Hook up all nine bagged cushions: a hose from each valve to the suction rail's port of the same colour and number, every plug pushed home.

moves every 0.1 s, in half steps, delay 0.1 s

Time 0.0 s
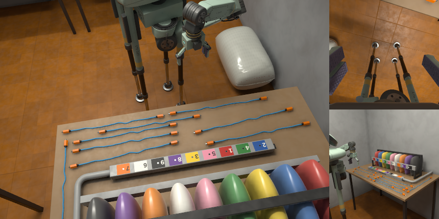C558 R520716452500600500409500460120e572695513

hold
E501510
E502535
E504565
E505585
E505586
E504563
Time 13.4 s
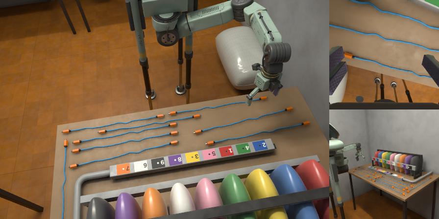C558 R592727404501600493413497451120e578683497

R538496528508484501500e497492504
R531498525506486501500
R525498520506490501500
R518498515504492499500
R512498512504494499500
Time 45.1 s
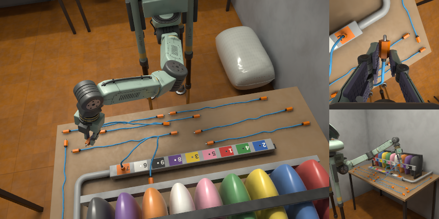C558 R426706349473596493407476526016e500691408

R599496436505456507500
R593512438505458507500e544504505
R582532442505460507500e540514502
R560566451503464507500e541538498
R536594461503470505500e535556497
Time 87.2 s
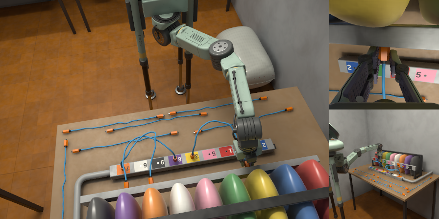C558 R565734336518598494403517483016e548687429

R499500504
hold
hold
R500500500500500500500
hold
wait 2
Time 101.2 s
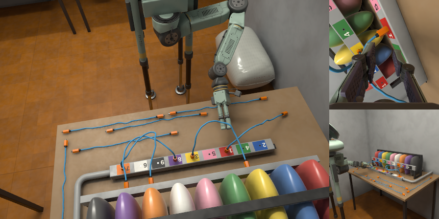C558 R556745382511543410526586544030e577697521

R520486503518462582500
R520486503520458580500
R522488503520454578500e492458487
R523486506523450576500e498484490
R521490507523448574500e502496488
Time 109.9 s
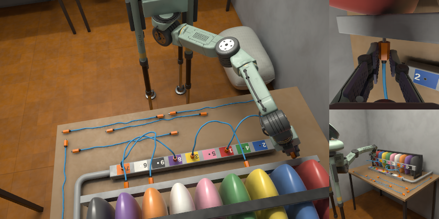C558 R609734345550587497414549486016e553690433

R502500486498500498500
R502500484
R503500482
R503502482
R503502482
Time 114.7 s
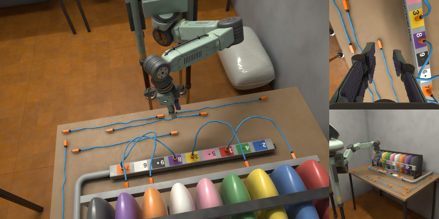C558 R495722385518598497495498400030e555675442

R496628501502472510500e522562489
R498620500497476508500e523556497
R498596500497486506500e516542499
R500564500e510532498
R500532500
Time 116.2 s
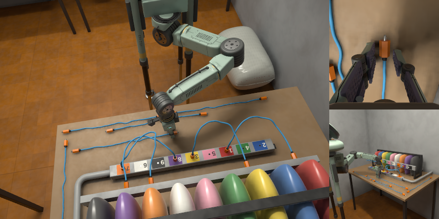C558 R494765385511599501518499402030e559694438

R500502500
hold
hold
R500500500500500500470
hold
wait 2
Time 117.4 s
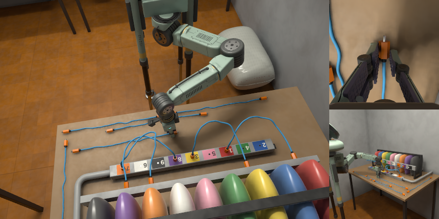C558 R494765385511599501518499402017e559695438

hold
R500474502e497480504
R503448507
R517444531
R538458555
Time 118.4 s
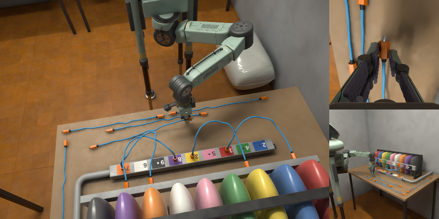C558 R514754398510599501518499402017e572689461

R617500526e528510591
R616500524500502498500e521512584
R618502522e514512577
R617500518e510510568
R617500518e507508562
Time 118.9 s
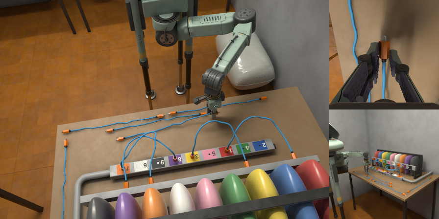C558 R549755405510599501517500401017e580693489

R619500518e504508553
R617500518e503510547
R617500518e501508535
R619500518e500506526
R617498516e501510522
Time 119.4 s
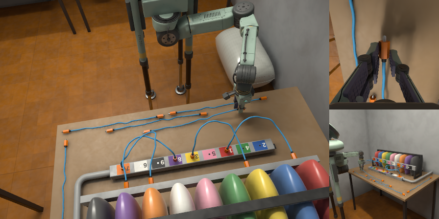C558 R577755410510600501517500401017e581695499

R619498518e500506512
R619500518500502498500e501508506
R611500517e500504500
R585500511
R552500506
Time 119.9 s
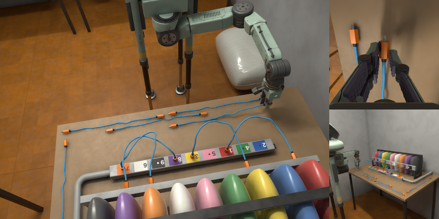C558 R609755415510600502516500401017e581697502

R524500502
hold
hold
hold
R497472495
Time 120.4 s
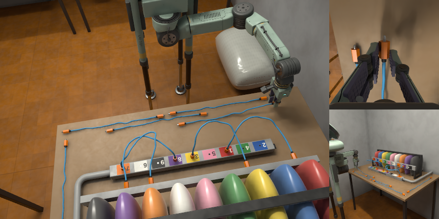C558 R616755416511599501516500401017e581698501

R496440489500504500500
R491410480505522497500e492452474
R488394472509540493500e488440462
R482388459511552492500e483438451
R477396450511558492500e483446443
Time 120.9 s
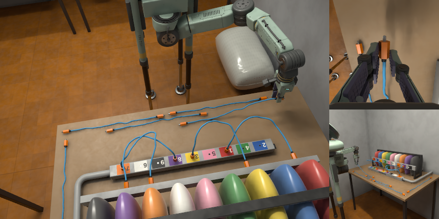C558 R614737412513599502500502400017e579689496

R466408432513562492500e479452430
R458428417514564490500e476462421
R450452403512566488500e475472415
R445472398512566490500e473484415
R442482394512568490500e471492413
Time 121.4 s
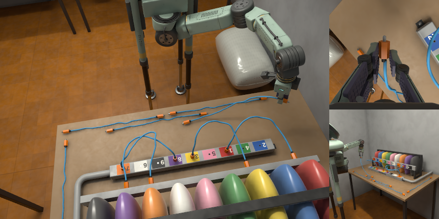C558 R605715393523597503447516417017e574678477

R442488392512566490500e465492414
R442492390512564490500
R446500394510560489500
R452530404510554489500
R465560414507546491500
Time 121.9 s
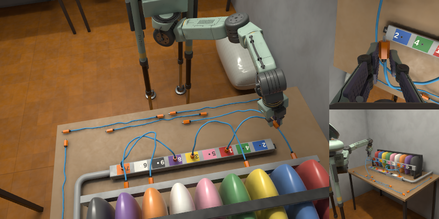C558 R589712364532595498412529463017e564677453

R484590435505526497500e488544460
R499598451500510500500e495546469
R506572460498502500500
R507532467
R505508481
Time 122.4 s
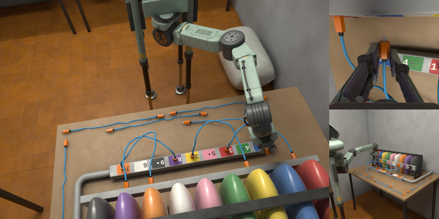C558 R585732346535594495407534484017e558688438

hold
hold
hold
hold
hold
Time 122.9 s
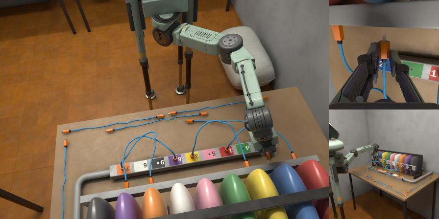C558 R585733345535594494407534484017e557688438

hold
hold
hold
hold
R501500496
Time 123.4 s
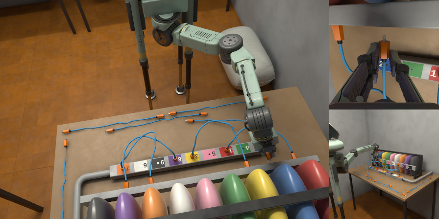C558 R585733345535594494407534484017e557688438

R501500492
R502500488
R504500488
R502500488
R502500488
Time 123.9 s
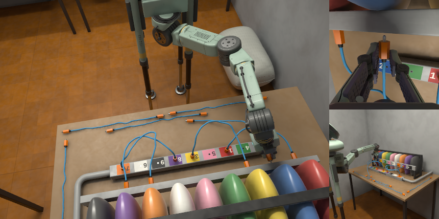C558 R586733343535594494407533484017e555689435

R502500488
R502500490
R502502486
R502502484
R503502482
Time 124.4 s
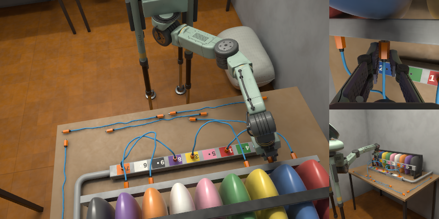C558 R586733341534594495407533484017e551690431

R503502482
R503502482
R502502486
hold
R502502490
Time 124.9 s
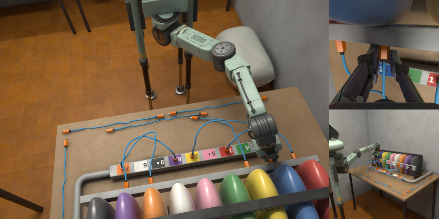C558 R586733339534594496407533484017e549690429

R501502492
R501502494
R500502498
R500502502
R499502504
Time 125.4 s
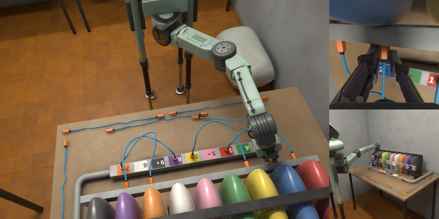C558 R586733339535594495407534484017e551690431

hold
hold
hold
R500500500500500500500
hold
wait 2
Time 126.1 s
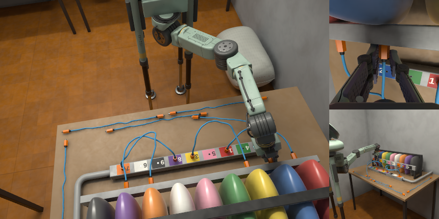C558 R586733339535593494407534484017e552690431

R500500502500500500513
hold
hold
hold
hold
hold
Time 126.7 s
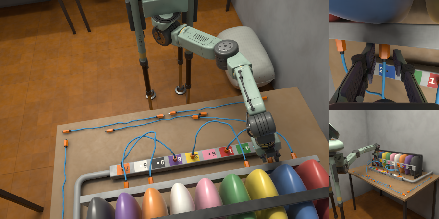C558 R586733340535593494407534484030e552690432

hold
hold
R491476503502500500500
R481448507502502500500
R473418518504514503500
R468408534505530505500
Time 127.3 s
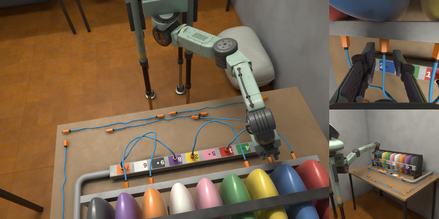C558 R584726341535594494407534486030e551688432

R457428556507544507500e544456572
R443460580509552507500e562464595
R433482593511558510500e565480603
R431494594511562510500e558496594
R428502596512566512500e551508589
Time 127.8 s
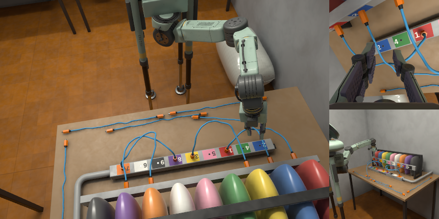C558 R568712361524596486410527535030e566678456

R428502598512568512500e542514579
R428502598514570512500e534518570
R428502596514572512500e529524559
R431510594514570512500e527530551
R431520592514570512500e522520556
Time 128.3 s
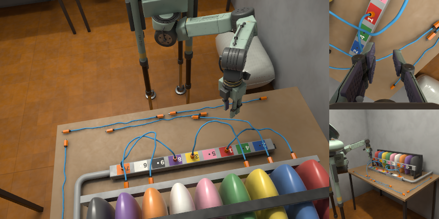C558 R549713387506599487448514584030e575683474

R441550580512568512500e517520549
R454578562513566510500e519540535
R472602538513562510500e515542521
R484614522513558510500e513550506
R492614515509550509500e512564498
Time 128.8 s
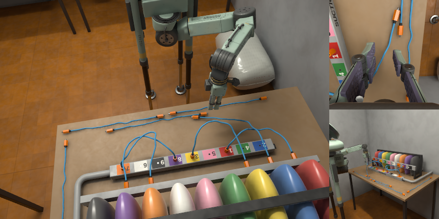C558 R539734401493600498503502600030e579692483

R492612511507542507500e512570498
R493592509503524505500e508554501
R493560505502508502500e504530503
R497530504e502516502
hold
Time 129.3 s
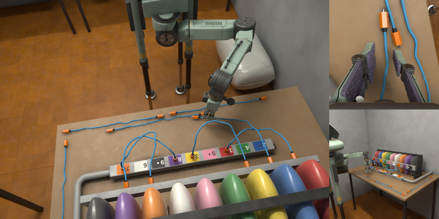C558 R537754403490599503523499597030e581703483

hold
hold
R509512497498494490496
R517526493495490479500
R515534492495490481500
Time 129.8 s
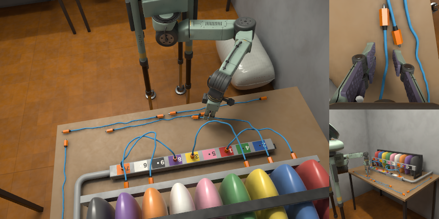C558 R539757402497600501519499598026e581703482

R511536496496492485500
R504536501
R495532505
R482520511e501502504
R471508516
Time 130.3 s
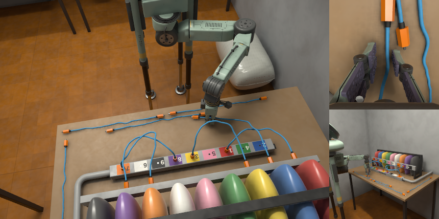C558 R539766403503600500516500599026e581705482

R466500513
R460500508
R461500506
R463500506
R471500506
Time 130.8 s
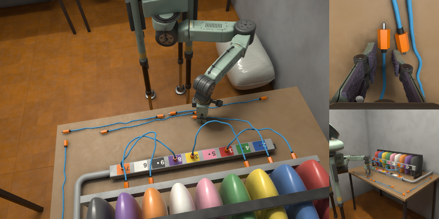C558 R529766405503600499516500599026e580705478

R479500503
R490500500
hold
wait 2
R500500500500500500474
hold
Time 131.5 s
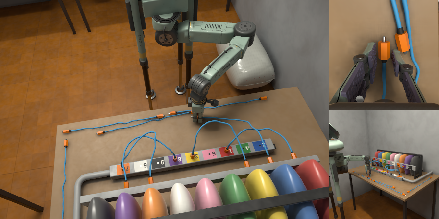C558 R526766406503600500516500599026e580705477

hold
hold
hold
hold
hold
